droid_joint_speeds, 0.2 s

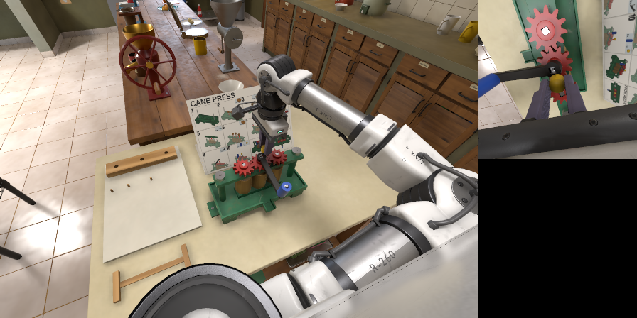R joints 91 96 -79 111 -81 98 -70, 612 -263 250, 0 0 -100, 100 1 0, 22. Torso joints 676. Base. Head -22 49. Camera 243 -29 685, 61 -25 -75, -37 -93 0

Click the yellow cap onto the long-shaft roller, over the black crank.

[0.01, 0.00, 0.00, 0.12, 0.01, -0.02, 0.11, 1.00, 0.000, 0.000, 0.000, 0.00, 0.00, 0.00]
